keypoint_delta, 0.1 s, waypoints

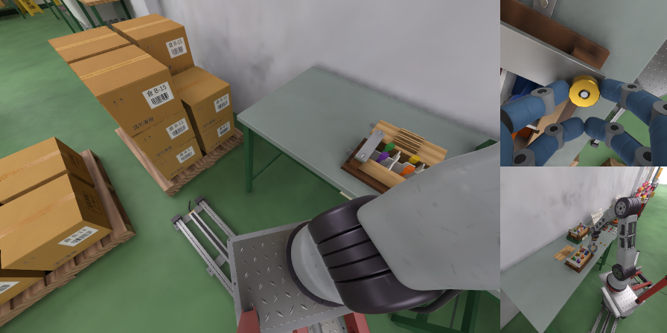R 537 424 165, -11 99 3, -26 0 -97, 24, tips 19 -19 146, 18 21 147, -18 7 142, -18 -7 143. Base. Camera 519, 0 83 56, 100 0 0

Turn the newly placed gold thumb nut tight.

R499500500501499505498499493t500493500i500504499m500509501r500490501 B500500500
